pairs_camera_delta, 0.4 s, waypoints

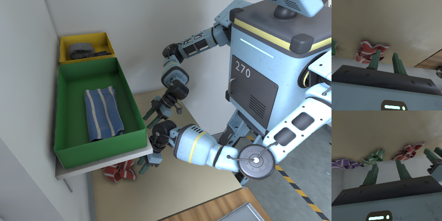R -83 54 932, -67 69 26, 39 63 -67, 50. L -100 231 815, -47 76 46, 27 61 -74, 34. Base. Camera 1553, 1 -76 -65

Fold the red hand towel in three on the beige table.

R: position x=-5 y=+10 z=+10 rotation rx=-2.4 ry=+2.1 rz=+0.9 | L: position x=-25 y=+12 z=+10 rotation rx=+1.4 ry=+0.4 rz=-0.9 | base forward=+0 left=+0 turn_left=+0.0
